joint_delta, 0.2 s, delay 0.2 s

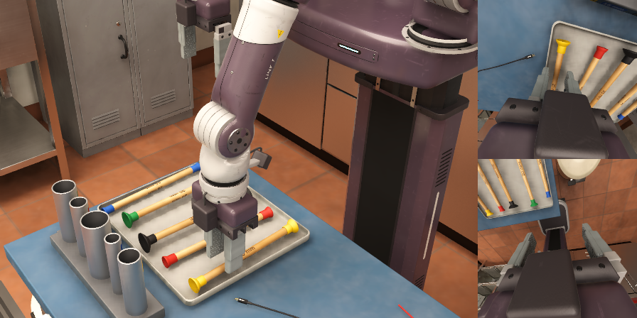R joints -17 12 16 127 0 25 17, 334 -105 1076, 0 0 -100, 0 -100 0, 94. L joints -2 53 22 79 0 25 5, 505 170 900, 2 0 -100, 4 -100 0, 34. Torso joints 828. Base. Camera 922 736 1554, -51 -65 -56, -78 62 -1

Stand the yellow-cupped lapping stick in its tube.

R500503499497500502499500 L500543495466500510500466 B500500500
